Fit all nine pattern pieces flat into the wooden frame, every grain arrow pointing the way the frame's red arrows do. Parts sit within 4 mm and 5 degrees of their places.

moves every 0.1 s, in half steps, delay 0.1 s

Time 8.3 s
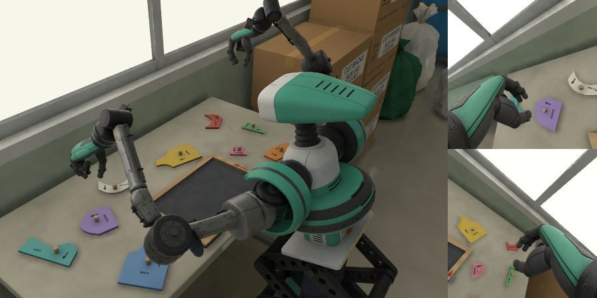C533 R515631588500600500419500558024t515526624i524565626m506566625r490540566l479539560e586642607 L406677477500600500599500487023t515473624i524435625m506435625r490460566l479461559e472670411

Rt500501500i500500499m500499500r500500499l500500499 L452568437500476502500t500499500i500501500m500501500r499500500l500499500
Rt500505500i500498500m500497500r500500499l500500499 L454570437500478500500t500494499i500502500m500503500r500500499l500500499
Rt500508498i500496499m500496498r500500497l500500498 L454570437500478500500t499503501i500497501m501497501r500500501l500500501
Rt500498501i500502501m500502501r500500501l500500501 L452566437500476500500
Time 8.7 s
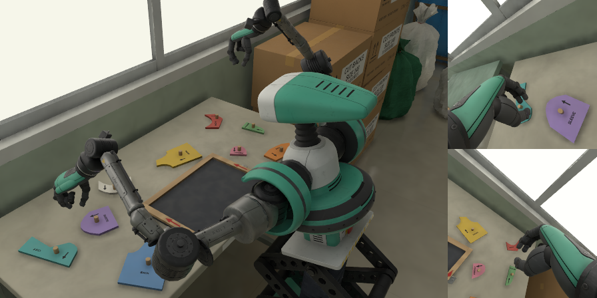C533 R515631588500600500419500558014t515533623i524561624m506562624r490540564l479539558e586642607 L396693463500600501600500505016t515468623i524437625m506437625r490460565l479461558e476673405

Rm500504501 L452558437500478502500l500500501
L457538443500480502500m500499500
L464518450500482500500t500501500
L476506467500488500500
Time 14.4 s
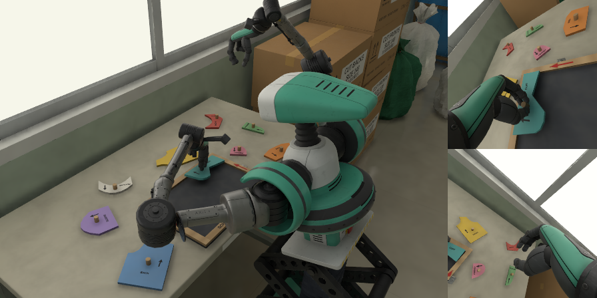C533 R515631589500600500419500558022t515528625i524565625m506566625r490540566l479539560e586642607 L483707538500600502491502400006t515465624i524445625m507443625r490458557l478459552e461675433

L495508494509506491500
L496506496509504493500
L498506498
L500510500
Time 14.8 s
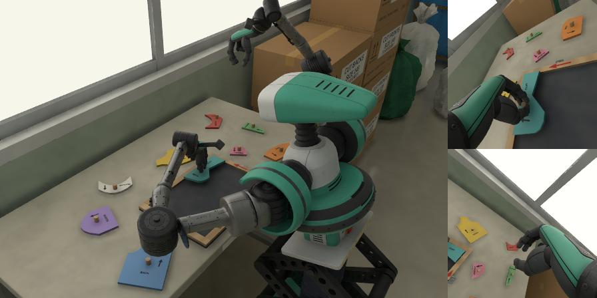C533 R514631588500600500419500558022t515528625i524565625m506566625r490540566l479539560e586642607 L482709538506599508487509401006t515465624i524445625m507443625r490458557l478459552e462678429

L502510500500502500500
L502510500
L500508504
L499504508
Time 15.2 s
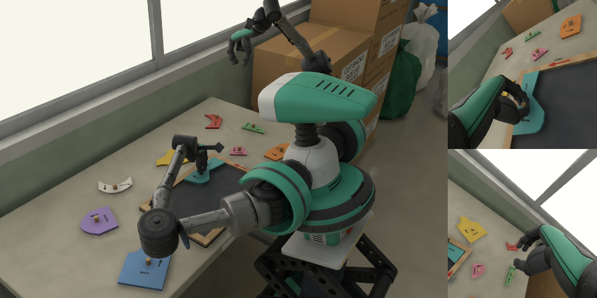C533 R515631588500600500419500558022t515528625i524565625m506566625r490540566l479539560e586642607 L482712538506599508486509401006t515465624i524445625m507443625r490458557l478459552e463679428

L499504506
L500504502
L500502500
hold
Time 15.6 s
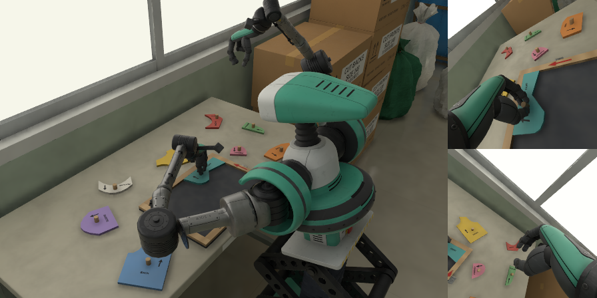C533 R515631588500600500419500558022t515528625i524565625m506566625r490540566l479539560e586642607 L482713539506599508486509401006t515465624i524445625m507443625r490458557l478459552e462680429

hold
R493510509500504500500e506498499 L500500502t500496499i500502499m500502499
R484524522500512500500e516498500 Lt500499500i500499500m500500501
R464548552500526500500e520496500 L500500504t500501500m500499500
R445570581500542500500e510496499 L502498504t500501500i500498500m500498500
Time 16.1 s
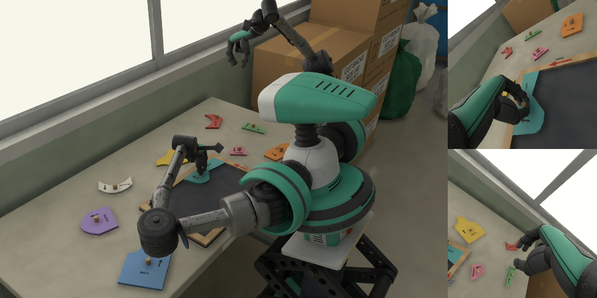C533 R513634590500600500421500562022t515528625i524565625m506566625r490540566l479539560e588642607 L482713539506599508486509401007t515466624i524444625m507443625r490458557l478459552e462680430

R437584600498554500500e486506502 L500490504t500502499i500498500m500497499
R435588604500560502500 L500480502t500502500i500497500m500497500
R443588599502564502500 L494464499500496500500t500505499i500492500m500494500r500501502l500501502
R452586592502564502500 L485452496500490500500t501505500r501503503
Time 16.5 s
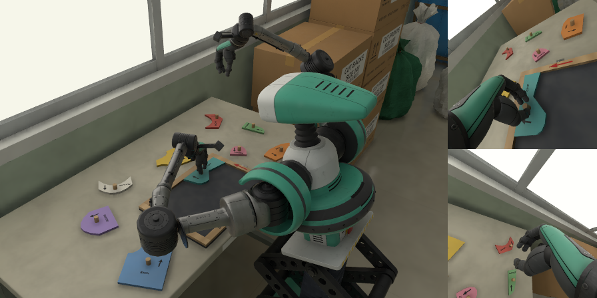C533 R500651610500600499449501586022t515528625i524565625m506566625r490540566l479539560e585643607 L482710540506599508486509401013t515469624i524442625m507440625r490458557l478459552e462679430

R463586583502564502500 L462456488498474500500t501502500m500496500r500501506l501502504e504474485
R472588576502564502500 L438468483496458502500
R483586566502564500500 L419476477496446502500l500500502
R493588559502564500500 L411478476496438500500t500499500r500500502l500500502
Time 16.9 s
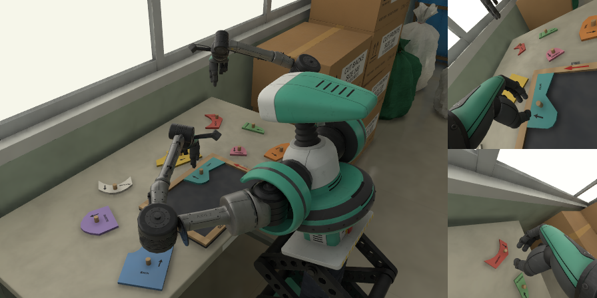C533 R490672630500600499501501600022t515528625i524565625m506566625r490540566l479539560e571649606 L472701537503600508510507401022t515472624i524435625m507435625r490460563l479461556e463674427

R502588552502562502500e455524493 L404478475496436500500r500500502
R511586545500560502500e465522492 L404478475496436502500l500500502
R516582534500552502500e471526495 L406476475496436502500
R517578522500540500500 L404480475494434501500r500500501
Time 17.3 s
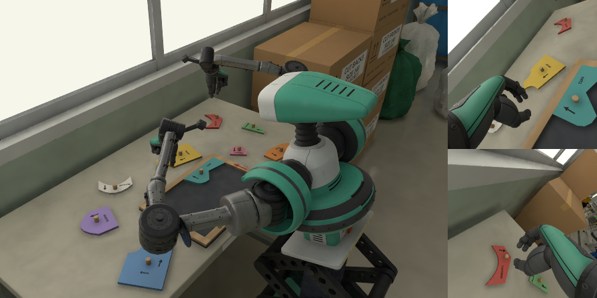C533 R491689640499600499541501591022t515528625i524565625m506566625r490540566l479539560e565653604 L454697532500600507550505414022t515472624i524435625m507435625r490460565l478461558e464672425

R511554511502524500500 L402478475494434501500l501500501
R506532503 L405478477496436500500
R504512500500502500500 L406478475496436498500l501501501e490480537
L406480475496436498500
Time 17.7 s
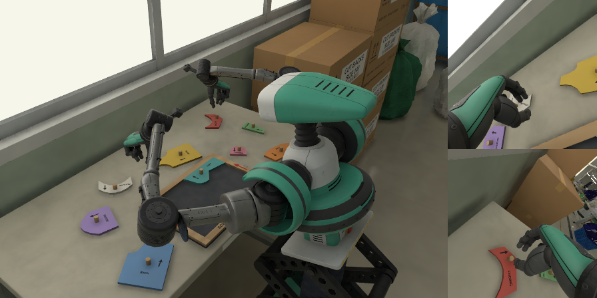C533 R493702643499600500559500581022t515528625i524565625m506566625r490540566l479539560e562658605 L430692525499600503588502453022t515472624i524435625m507435625r490459566l479460559e462669431

R500500500 L413486478496440498500
L423492481496448498500
L448498488496466500500
L473500495498482502500
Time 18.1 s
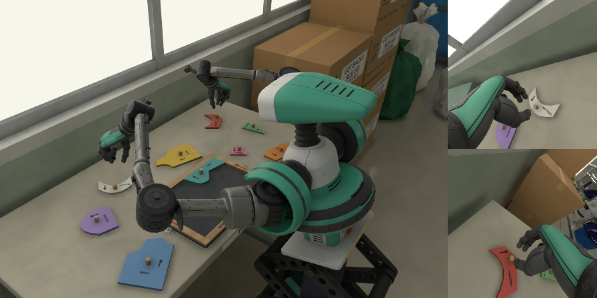C533 R493702643499600500559501581022t515528625i524565625m506566625r490540566l479539560e562659605 L414689520501600501599499489022t515472624i524435625m507435625r490460566l479461560e460667438

L492500499
L498500498498498500500
hold
L500498500500500500500
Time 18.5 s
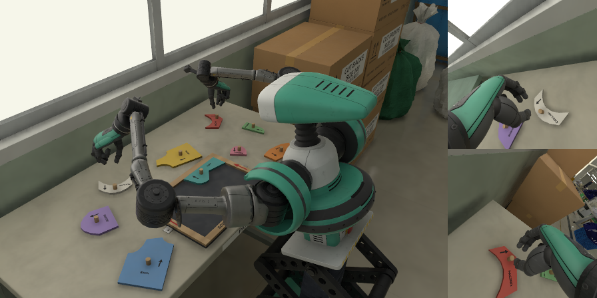C533 R493702643499600500559501581022t515528625i524565625m506566625r490540566l479539560e562658605 L410689519500600500600500498022t515472624i524435625m507435625r490460566l479461560e460666441

hold
L502498500
hold
L502498500
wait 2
R502512498
